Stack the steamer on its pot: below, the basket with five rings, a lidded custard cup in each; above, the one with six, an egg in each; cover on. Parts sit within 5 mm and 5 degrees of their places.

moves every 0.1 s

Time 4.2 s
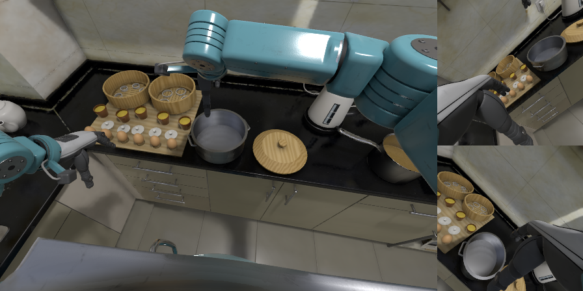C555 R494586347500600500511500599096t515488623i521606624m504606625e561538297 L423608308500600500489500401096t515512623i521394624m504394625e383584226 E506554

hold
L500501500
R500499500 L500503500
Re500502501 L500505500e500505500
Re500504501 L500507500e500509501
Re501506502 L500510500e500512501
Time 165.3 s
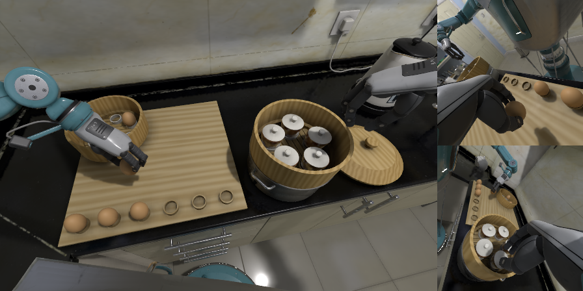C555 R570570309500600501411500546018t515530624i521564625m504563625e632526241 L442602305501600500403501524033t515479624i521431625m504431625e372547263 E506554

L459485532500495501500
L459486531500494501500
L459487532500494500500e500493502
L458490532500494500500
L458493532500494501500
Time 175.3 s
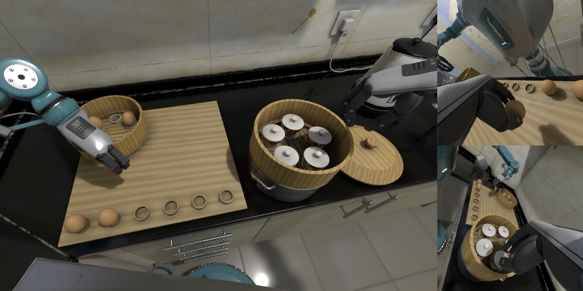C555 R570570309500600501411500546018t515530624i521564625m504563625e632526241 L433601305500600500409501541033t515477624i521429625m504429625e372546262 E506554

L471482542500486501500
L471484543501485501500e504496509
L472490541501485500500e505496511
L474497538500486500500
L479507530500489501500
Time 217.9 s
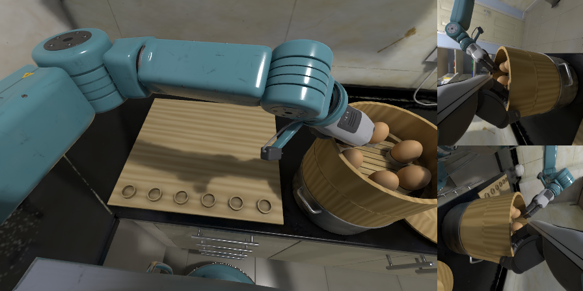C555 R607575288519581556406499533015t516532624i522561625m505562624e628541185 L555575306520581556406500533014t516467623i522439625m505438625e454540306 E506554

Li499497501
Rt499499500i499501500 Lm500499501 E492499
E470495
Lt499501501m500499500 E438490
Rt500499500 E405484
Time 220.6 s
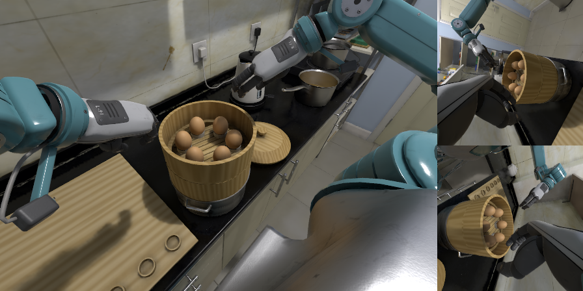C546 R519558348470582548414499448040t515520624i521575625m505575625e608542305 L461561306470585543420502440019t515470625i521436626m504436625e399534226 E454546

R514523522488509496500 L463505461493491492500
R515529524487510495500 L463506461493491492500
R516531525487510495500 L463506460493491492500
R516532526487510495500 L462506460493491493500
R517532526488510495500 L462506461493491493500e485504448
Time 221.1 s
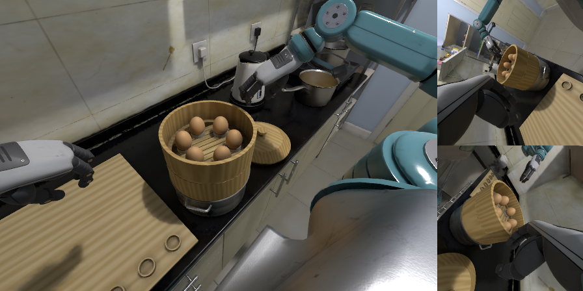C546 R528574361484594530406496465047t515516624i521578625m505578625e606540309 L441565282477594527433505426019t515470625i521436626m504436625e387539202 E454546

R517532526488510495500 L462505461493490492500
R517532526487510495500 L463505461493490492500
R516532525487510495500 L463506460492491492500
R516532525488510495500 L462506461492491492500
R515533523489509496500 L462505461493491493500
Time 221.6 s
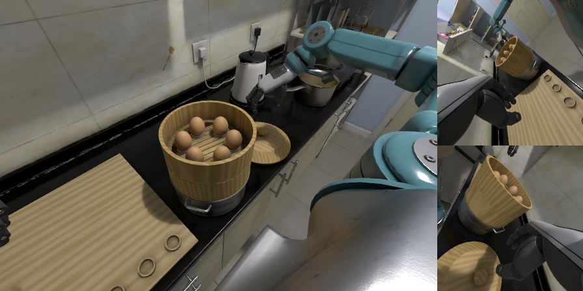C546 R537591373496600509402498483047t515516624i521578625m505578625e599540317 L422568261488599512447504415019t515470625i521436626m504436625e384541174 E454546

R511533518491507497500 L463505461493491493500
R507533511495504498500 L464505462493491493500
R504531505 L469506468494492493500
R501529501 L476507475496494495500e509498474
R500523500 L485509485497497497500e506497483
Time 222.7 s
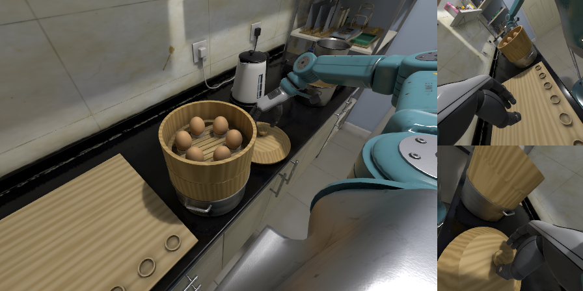C546 R541611378500600500401500490047t515516624i521578625m505578625e593541323 L404574241500600500461500408019t515470625i521436626m504436625e390541150 E454546

R499506500
R499513500
R499517500
R500516500
R500510500
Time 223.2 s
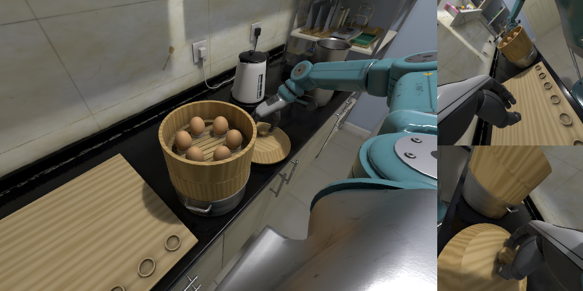C546 R540617378500600500401500489047t515516624i521578625m505578625e591542325 L404574241500600500461500408019t515470625i521436626m504436625e390541150 E454546

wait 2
Rt500503500i500498500m500498500
Rt500505500i500495500m500496500
Rt500505500
Rt500504500i500496500m500496500
Rt500504500i500496500m500496500
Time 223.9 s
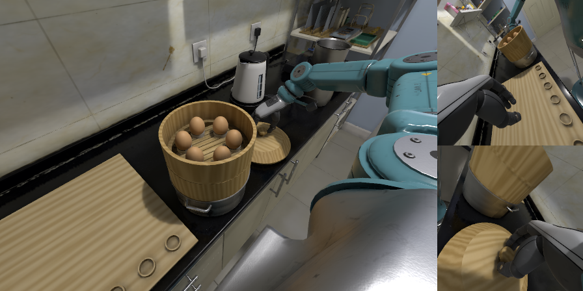C546 R540618378500600500401500490039t515521624i521573625m505574625e591542325 L404574241500600500461500408019t515470625i521436626m504436625e390541150 E454546

Ri500496500m500496500
Rt500503500i500496500m500496500
Rt500498500i500496500m500496500
Ri500496500m500496500
Rt500503500i500499500m500501500
Rt501511498i500498499m499500500
Rt501517496i500494498m500498499
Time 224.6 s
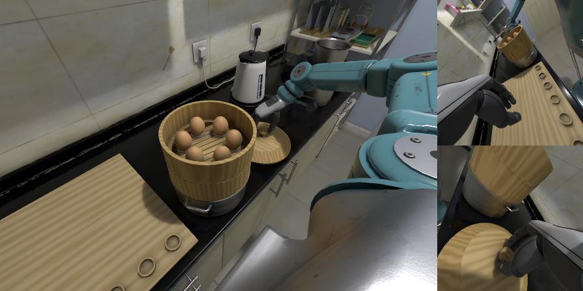C546 R540618378500600500401500490032t515522624i521568625m505569625e591542325 L404574241500600500461500408019t515470625i521436626m504436625e390541150 E454546

Rt501516496i500492498m500496499
Ri500490498m500495499
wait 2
Rt501514497m500495498
hold
R500498500
R500494500
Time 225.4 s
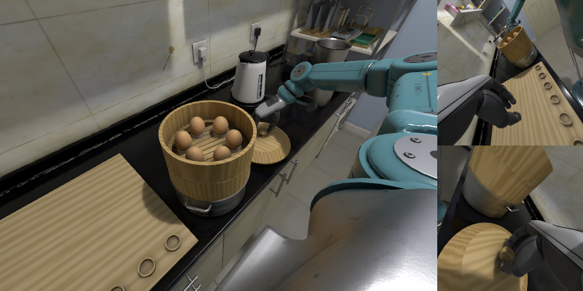C546 R540618378500600500401500489028t515525624i522567625m504568625e591542325 L404574241500600500461500408019t515470625i521436626m504436625e390541150 E454546

R500485500
R500475500
R500465500
R500456500
R500451500
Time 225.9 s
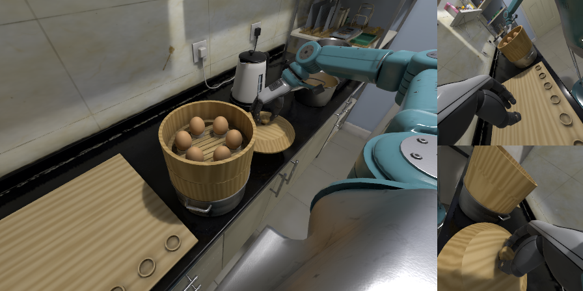C546 R540601378500600500401500490028t515525624i522568625m504568625e594540322 L404573241500600500461500408019t515470625i521436626m504436625e390541150 E454546

R500449500
R500448500
R500448500
R500447500
R500447500
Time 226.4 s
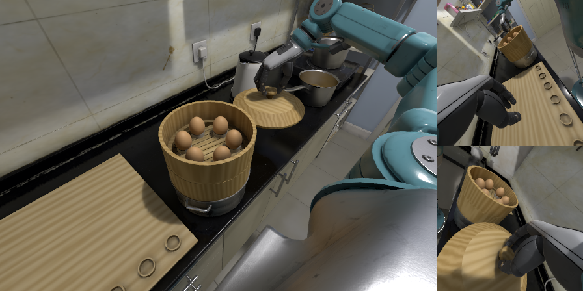C546 R540577378500600500401500490028t515525624i522568625m504568625e595538321 L404574241500600500461500408019t515470625i521436626m504436625e390541150 E454546

R498448498
R496449496
R491453491
R484461484
R476471476
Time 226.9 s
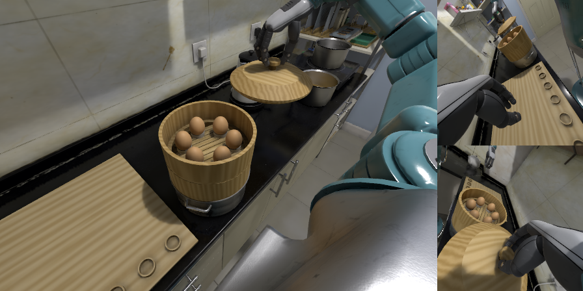C546 R537552374500600500401500490028t515525624i522568625m504568625e591536325 L404574241500600500461500408019t515470625i521436626m504436625e390541150 E454546

R469482470
R465491466
R463497463
R463499463
R463500463
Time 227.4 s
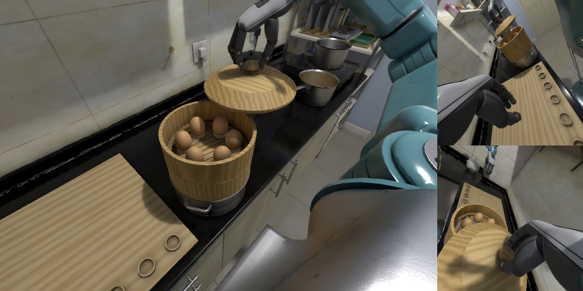C546 R519547357500600501401500490028t515525624i522568625m504568625e591535325 L404574241500600500461500408019t515470625i521436626m504436625e390541150 E454546

R463500463499500500500
R463500463e490495508
R464500465e489492508 Le500497499
R466500467e486492508
R471500471e486494508
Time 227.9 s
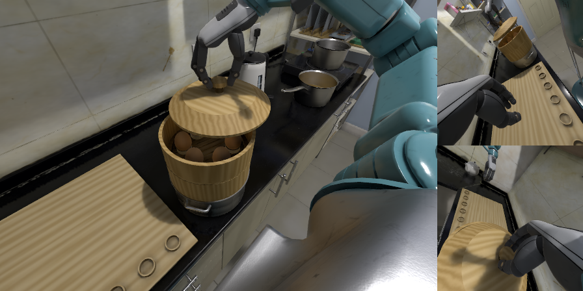C546 R499548337501600500401501490028t515525624i522568625m504568625e585533329 L403574241500600500461500408019t515470625i521436626m504436625e390542151 E454546

R477502477e487496507
R485504485e492497504
R492506492
R497506497
hold
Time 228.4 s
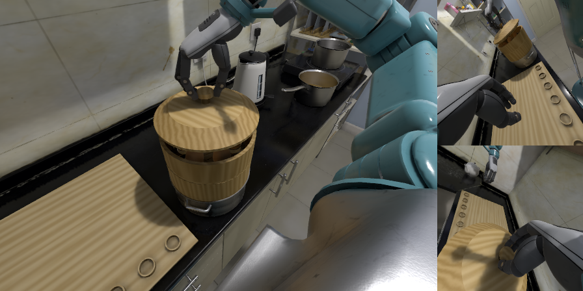C546 R493551331500600500401500490028t515525624i522568625m504568625e581532331 L404574241500600500461500408019t515470625i521436626m504436625e390541150 E454546

hold
hold
R501502500501500501500
R501507500t500514497i498490497m501496499
R501512500501500501500
R501515500501500501500
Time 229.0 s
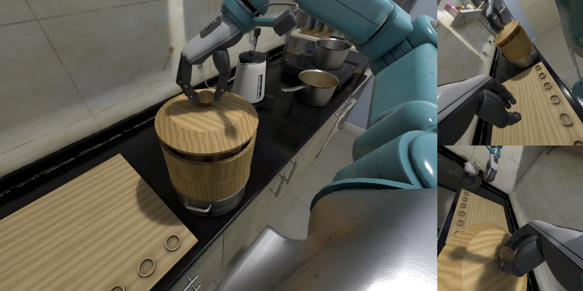C546 R493553331499600501401499490028t515525624i521568625m504568625e583533330 L404574241500600500461500408019t515470625i521436626m504436625e390541150 E454546

R501515500
R500512500
R500509500
R500507500
R500504500
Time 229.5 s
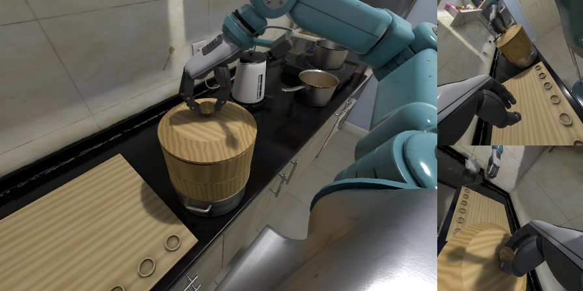C546 R494560331498600502401499490029t514525624i520567625m504568625e585535329 L404574241500600500461500408019t515470625i521436626m504436625e390541150 E454546

R500501500
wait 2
R500501500t501507498i500495499m500498499
Rt500499500i500499500m500499500
Ri500501500m500501500
Rt500499500i500502500m500502500
Rt500499500i500503500m500503500
Rt500498500i500503500m500503500
Rt500493500i500507500m500507500
Rt501494500
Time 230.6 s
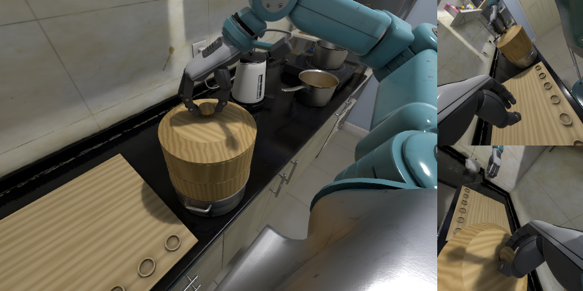C546 R494560331498600502401499490036t514521624i521571625m504572625e586535329 L404574241500600500461500408019t515470625i521436626m504436625e390541150 E454546

Ri500505500
hold
hold
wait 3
R500494500
R500487500
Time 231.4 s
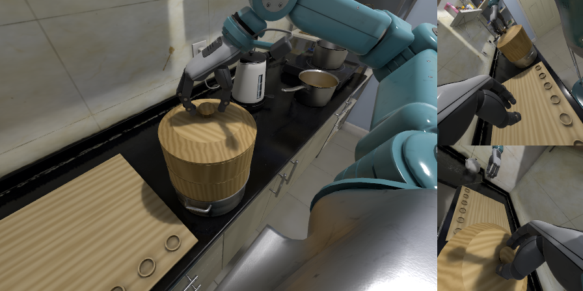C546 R494560331498600502401499490047t515516624i521577625m504577625e585535329 L404574241500600500461500408019t515470625i521436626m504436625e390541150 E454546

R501478503
R502473507
R505477519
R508486531
R512494544
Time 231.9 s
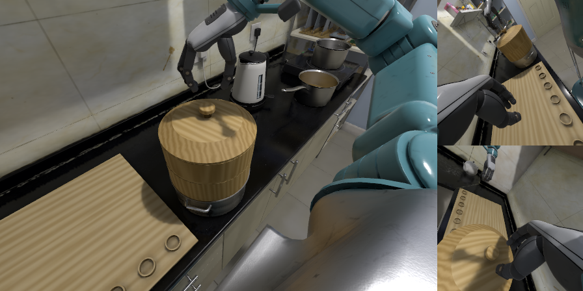C546 R496549339498600501401498490047t515516624i521577625m504578625e583533331 L404574241500600500461500408019t515470625i521436626m504436625e390541150 E454546

R514497550
R513498548
R511498541
R508499529
R505500518
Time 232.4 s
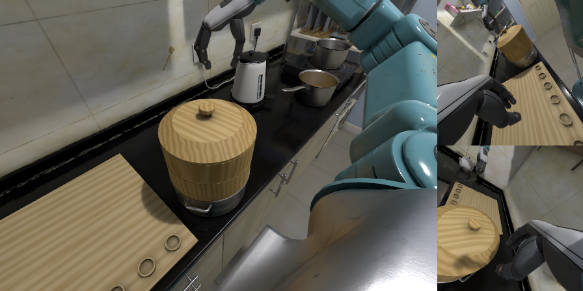C546 R502548361498600501401498489047t515516624i521577625m504578625e579533332 L404574241500600500461500408019t515470625i521436626m504436625e390541150 E454546

R502500508
hold
hold
R500500500
hold
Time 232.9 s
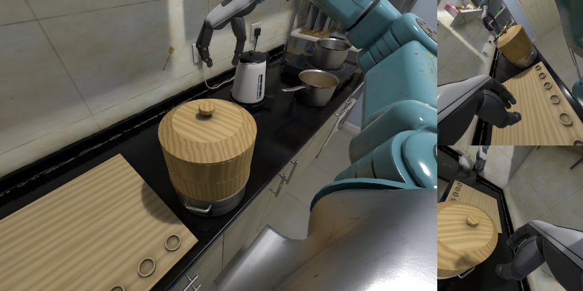C546 R502548363498600502401499490047t515516624i521577625m504578625e579532333 L404574241500600500461500408019t515470625i521436626m504436625e390541150 E454546

hold
hold
hold
hold
hold
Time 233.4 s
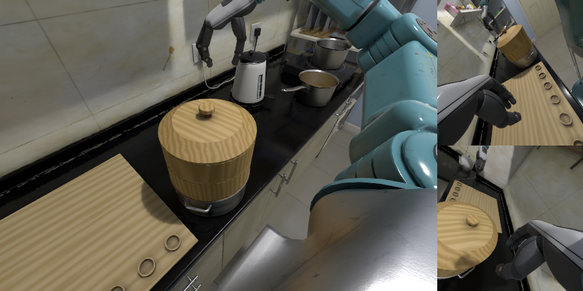C546 R502548363498600502401499490047t515516624i521577625m504578625e579532333 L404574241500600500461500408019t515470625i521436626m504436625e390541150 E454546

done
